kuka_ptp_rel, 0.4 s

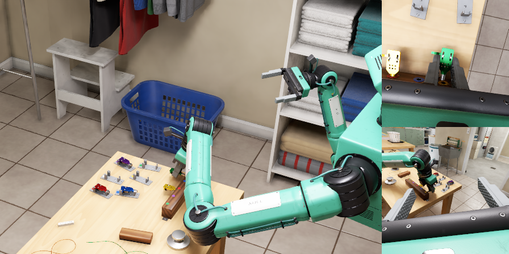R joints 25 19 5 139 -112 75 -24, 503 -153 287, 61 79 -7, 77 -57 29, 110. L joints 65 32 -64 97 -129 95 64, 671 166 38, 33 6 -94, 17 -99 0, 19. Torso joints 576. Camera -241 1585 1321, 44 -71 -55, -83 -55 5

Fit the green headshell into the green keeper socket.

R: PTP_REL {A1 -0.03, A2 -0.03, A3 -0.07, A4 0.03, A5 -0.09, A6 -0.02, A7 0.02}
L: PTP_REL {A1 0.43, A2 7.76, A3 3.12, A4 3.65, A5 4.03, A6 0.36, A7 -4.08}
L: GRIP(0.0)
